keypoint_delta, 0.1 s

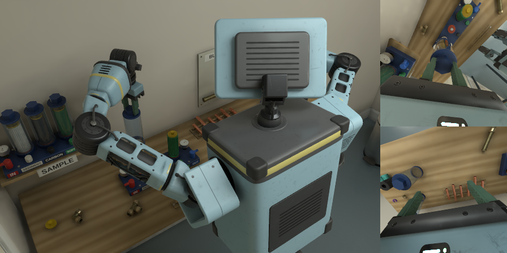R 294 921 1257, 0 100 -1, -85 -1 -53, 110. L -236 810 1008, -1 100 0, 82 1 -58, 36. Base. Camera 1190, -1 67 75, 100 2 0

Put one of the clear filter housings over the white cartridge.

R500500500 L502501498470500521528500480 B500500500
